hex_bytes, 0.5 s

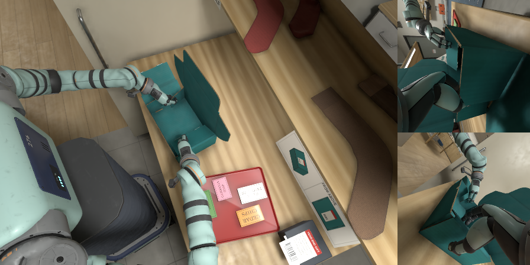R -26 845 295, 15 94 31, -33 -25 91, 51, tips 13 9 105, 18 73 105, 4 73 105. L -89 854 519, 56 73 39, -63 8 77, 0, tips 9 -34 103, 18 -42 105, 5 -43 105. Base. Camera 912, 2 92 40, 100 -2 0

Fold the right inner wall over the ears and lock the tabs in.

7A68358A47707B55D65FB80186F8128007DA80F80080780679980C7B678881F7B4FFF800800800800800800800800800800800800
